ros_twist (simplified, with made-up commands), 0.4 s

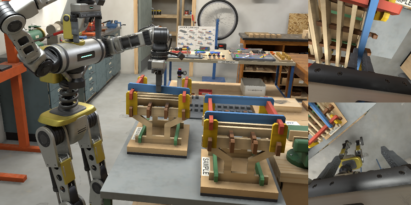R 301 -200 490, 0 0 -100, 0 -100 0, 110. L 503 -23 283, -1 -1 -100, 37 -93 0, 11. Base. Camera 1127 -1145 661, -47 82 -32, 87 50 1

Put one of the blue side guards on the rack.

right_twist: {linear: {x: 0.000, y: 0.000, z: 0.000}, angular: {x: 0.00, y: 0.00, z: 0.00}}
right_gripper: {position: 0.110}
left_twist: {linear: {x: 0.004, y: 0.001, z: -0.012}, angular: {x: 0.00, y: 0.00, z: 0.00}}
left_gripper: {position: 0.000}
cmd_vel: {linear: {x: 0.000, y: 0.000}, angular: {z: 0.000}}
